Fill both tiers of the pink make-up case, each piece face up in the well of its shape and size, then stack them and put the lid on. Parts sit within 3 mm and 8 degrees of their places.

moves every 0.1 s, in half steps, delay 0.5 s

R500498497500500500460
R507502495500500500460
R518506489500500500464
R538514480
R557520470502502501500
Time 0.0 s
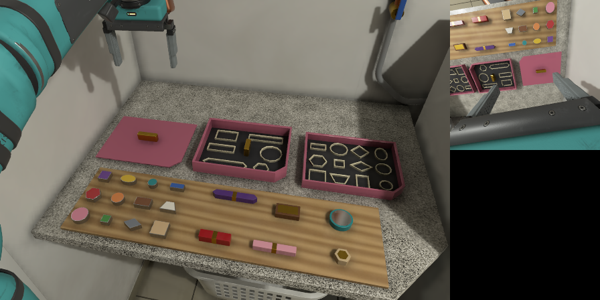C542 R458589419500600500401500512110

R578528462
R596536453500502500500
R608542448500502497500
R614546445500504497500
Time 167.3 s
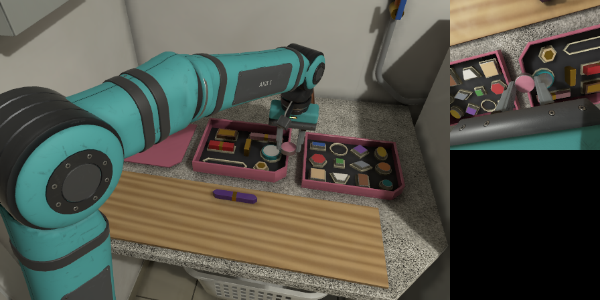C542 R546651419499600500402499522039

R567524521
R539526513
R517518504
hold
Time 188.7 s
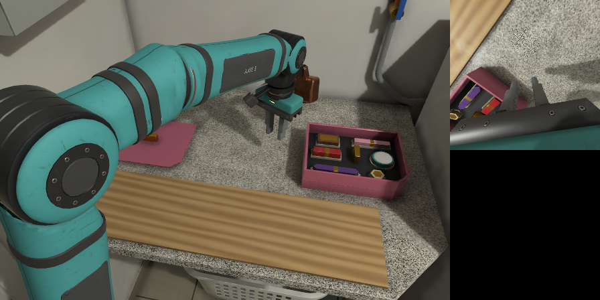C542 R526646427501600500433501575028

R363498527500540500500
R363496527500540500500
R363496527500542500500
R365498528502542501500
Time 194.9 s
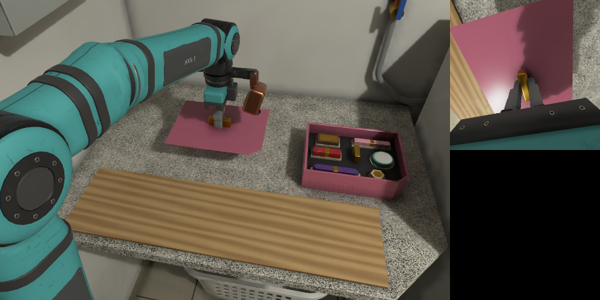C542 R501642432499600500522500597016

R630498469
R631496468
R631496468
R630498469
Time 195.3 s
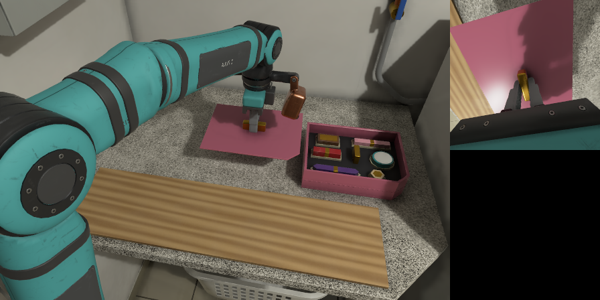C542 R524642427499600500522500598016

R630498469
R628498471
R617500472
R600504476
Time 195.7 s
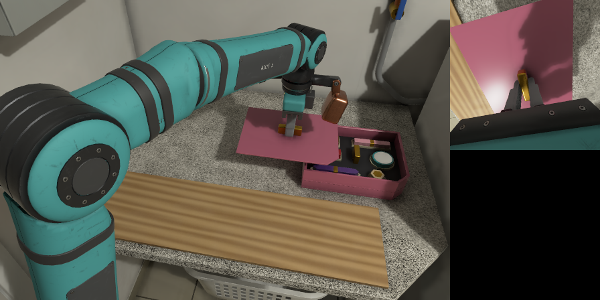C542 R546642422499600500522500598016

R571508482
R547510488
R522506493
R508502497
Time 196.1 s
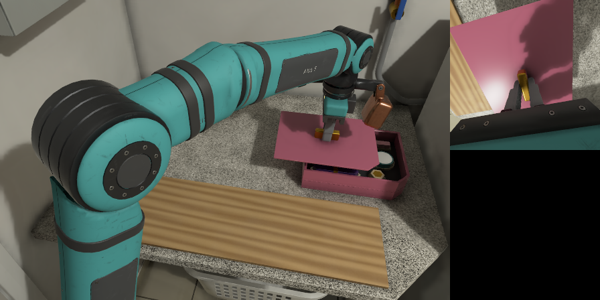C542 R569642417499600500522500597016

hold
hold
hold
hold
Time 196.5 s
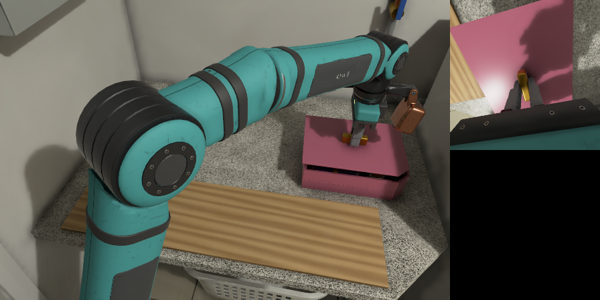C542 R581644414499600500522500597016

hold
R496494499
hold
hold
R497494500
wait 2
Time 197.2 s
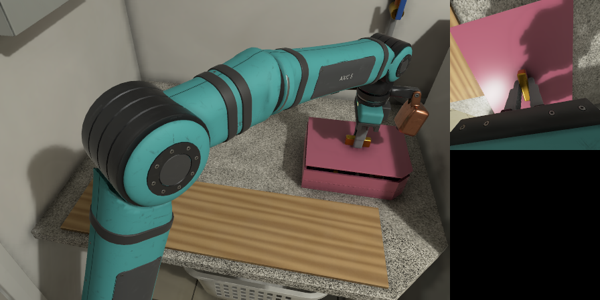C542 R582644414500600500522500597016

hold
R498504499
R498512499
R498516499
R497514497
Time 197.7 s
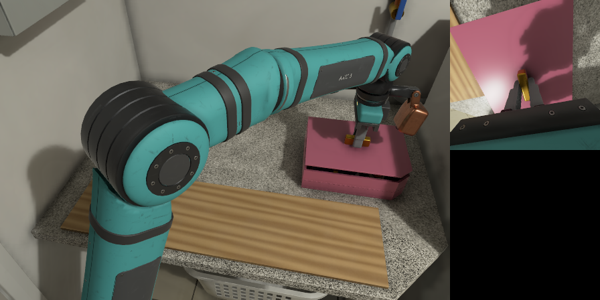C542 R581644414500600500522500597016

R497512497
R497508497
R498504499
hold
hold
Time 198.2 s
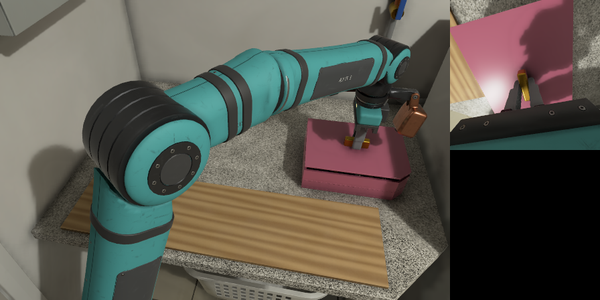C542 R581646414500600500522500597016

R498496499
hold
hold
hold
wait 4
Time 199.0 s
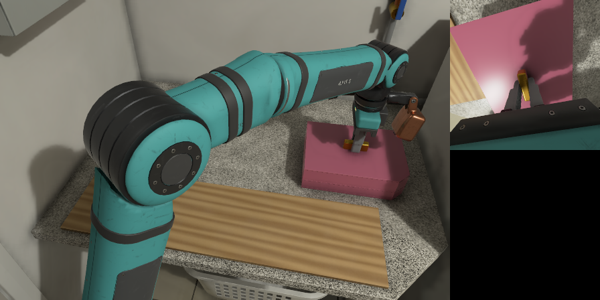C542 R581648414500600500522500597016

R498496499500500500510
R498496499500500500508
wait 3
R498490499
R498480499
R498466499501500498500
R495452496
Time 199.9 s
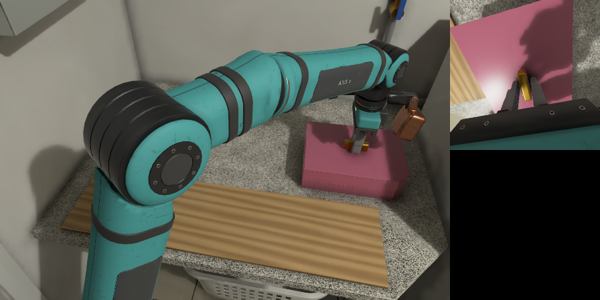C542 R581648414500600500522500597024

R491434492
R482418484500500500536
R467406471
R451404455
R436410442
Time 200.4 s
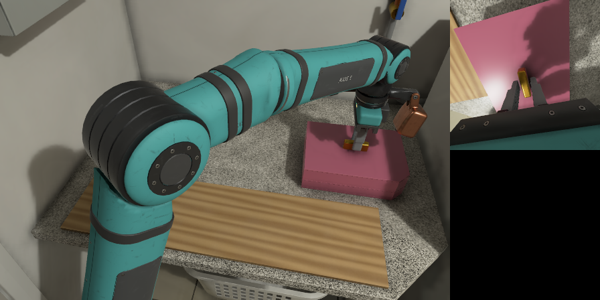C542 R581644414500600500522500597024

R431422436
R433442440
R444460449
R460476463
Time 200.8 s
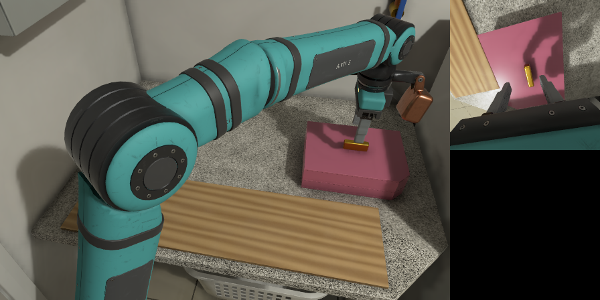C542 R577630410500600500522500597060

R473484474
hold
hold
hold
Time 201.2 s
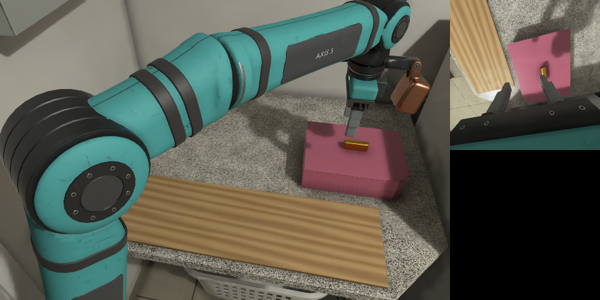C542 R566619400500600501522499597060

hold
hold
hold
hold
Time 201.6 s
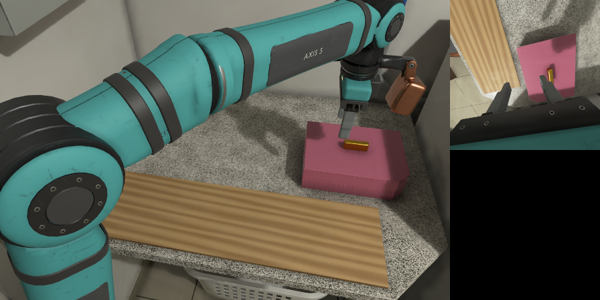C542 R563617397500600500522500597060

hold
hold
hold
hold
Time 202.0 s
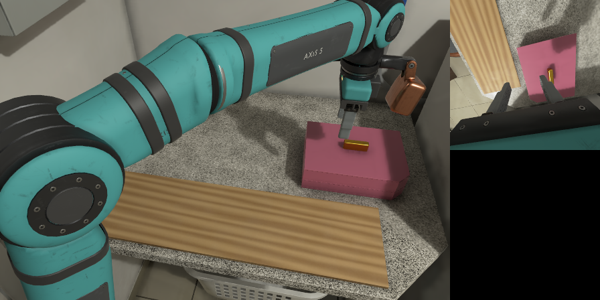C542 R563617397500600500522500597060

hold
hold
hold
hold
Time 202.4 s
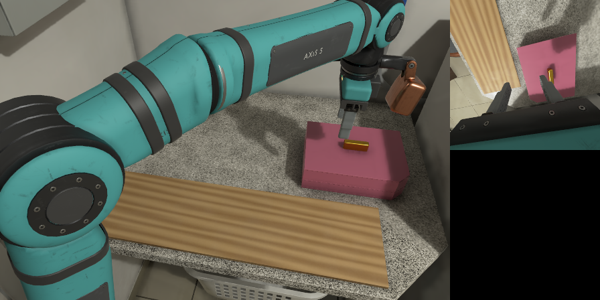C542 R563617397500600500522500597060

done
